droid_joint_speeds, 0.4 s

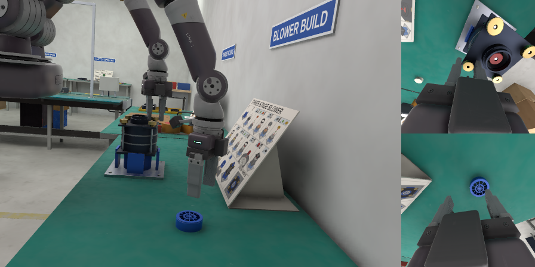R joints 24 47 32 74 0 27 21, 455 -369 86, -1 0 -100, -71 -70 0, 77. L joints -21 30 30 88 -1 31 -68, 441 43 177, 0 0 -100, -100 0 0, 31. Torso joints 806. Base. Camera 188 -964 326, 38 91 -18, 92 -37 9

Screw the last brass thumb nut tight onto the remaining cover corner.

[0.00, 0.00, 0.00, 0.00, 0.00, 0.00, 0.00, 0.18, 0.01, 0.00, 0.01, -0.01, 0.03, 0.00, 2.21, 0.67, 0.000, 0.000, 0.000, 0.000]
